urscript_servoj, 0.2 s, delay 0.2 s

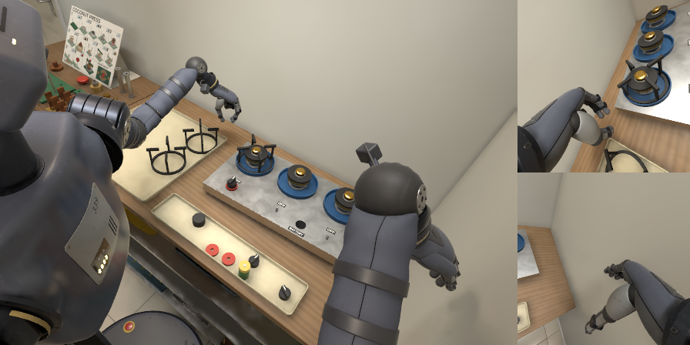R joints 85 18 -57 90 49 -103 55, 607 -59 432, 0 0 -100, 100 0 0, 96, tips 15 -12 123, 21 106 124, 4 106 125, -13 107 122, -28 104 102. L joints -13 45 59 84 61 -85 -34, 323 684 182, 1 -5 -100, -99 -15 0, 22, tips 15 -28 124, 24 -65 125, 6 -65 125, -10 -40 66, -22 -39 60. Torso joints 823. Base. Camera 323 -285 871, 10 70 -71, 99 -6 9
servoj([1.4855, 0.3224, -0.9915, 1.5713, 0.8636, -1.8047, 0.9551]) # right
rq_move(0) # right
set_thumb([0.015, -0.012, 0.123]) # right
set_index([0.021, 0.106, 0.124]) # right
set_middle([0.004, 0.106, 0.125]) # right
set_ring([-0.013, 0.107, 0.122]) # right
set_little([-0.028, 0.104, 0.102]) # right
servoj([-0.2332, 0.7853, 1.0377, 1.4686, 1.0732, -1.4864, -0.5913]) # left
rq_move(197) # left
set_thumb([0.015, -0.028, 0.124]) # left
set_index([0.024, -0.065, 0.125]) # left
set_middle([0.006, -0.065, 0.125]) # left
set_ring([-0.010, -0.040, 0.066]) # left
set_little([-0.022, -0.039, 0.060]) # left
set_torso([0.823])
set_base([0.000, 0.000, 0.0000])

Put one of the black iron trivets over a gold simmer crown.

servoj([-0.3341, 0.8237, 1.2272, 1.1930, 1.1359, -1.4732, -0.9264]) # left
rq_move(196) # left
set_middle([0.006, -0.065, 0.126]) # left
set_little([-0.021, -0.039, 0.060]) # left
set_base([0.000, 0.000, 0.0002])
